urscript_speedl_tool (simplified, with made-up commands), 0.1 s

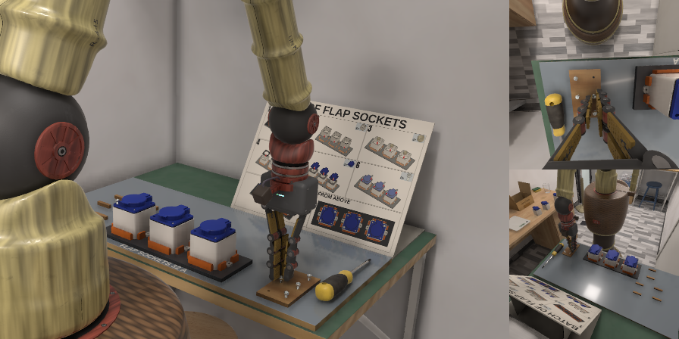R 77 514 990, 0 100 0, -83 0 56, 8. Camera 559, 1 31 95, 100 -5 0

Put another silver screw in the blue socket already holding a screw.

speedl(in_tool([0.000, 0.004, -0.047, 0.00, 0.00, 0.00]), a=5)
rq_move(245)
